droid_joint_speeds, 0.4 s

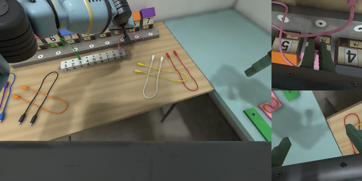R joints 114 77 -61 120 96 -104 38, 428 -391 184, 8 1 -100, -7 100 1, 110. L joints 130 5 -114 54 71 -55 71, 775 75 86, 63 8 -77, -14 99 -1, 10. Torso joints 301. Base. Head 0 60. Camera 213 0 444, 50 0 -87, 0 -100 0

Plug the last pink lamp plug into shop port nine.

[0.00, 0.00, 0.00, 0.00, 0.00, 0.00, 0.00, 0.00, -0.01, -0.01, -0.03, -0.01, 0.01, 0.02, 0.00, 1.00, 0.001, 0.000, 0.000, 0.000, 0.00, 0.00]
